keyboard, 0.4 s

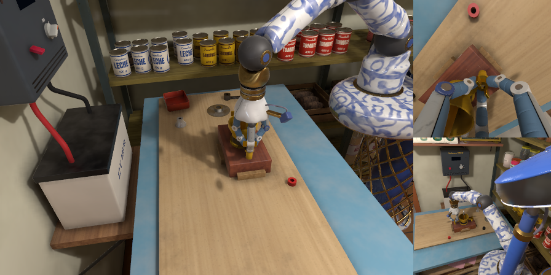R 95 479 607, 0 100 0, -91 0 -42, 13, tips 0 -14 147, 14 8 146, -12 6 147. Base. Camera 593, -3 60 80, 100 5 0

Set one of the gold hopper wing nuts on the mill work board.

> r3 q9 x13 thumb 0 2 -1 index -3 -3 -3 middle 3 -2 -2
